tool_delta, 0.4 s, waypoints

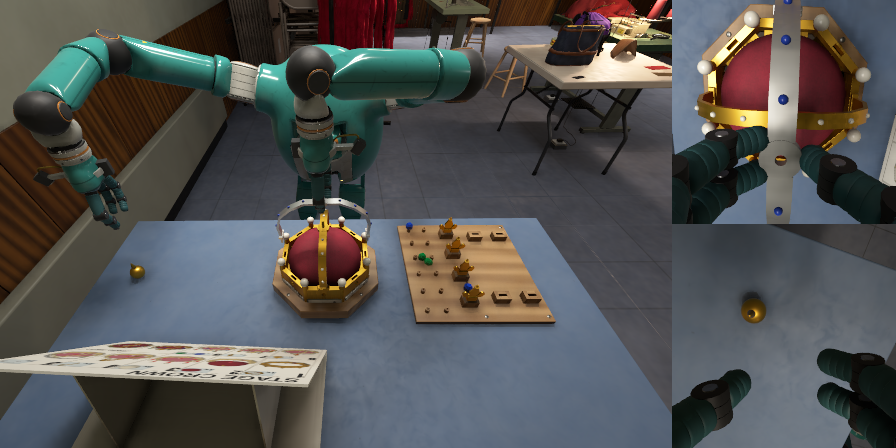R -505 449 503, 0 100 0, -35 0 93, 40, tips 0 -29 146, 12 28 147, -12 28 146. L -36 380 461, 1 100 1, -1 1 -100, 16, tips 0 17 145, 12 -16 146, -12 -16 146. Base. Camera 1421, -1 70 72, 100 2 0

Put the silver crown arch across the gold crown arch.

R500500500500500500499t500500500i500500500m500500500 L499499535500500500486t500485494i500512496m500511496 B500500500
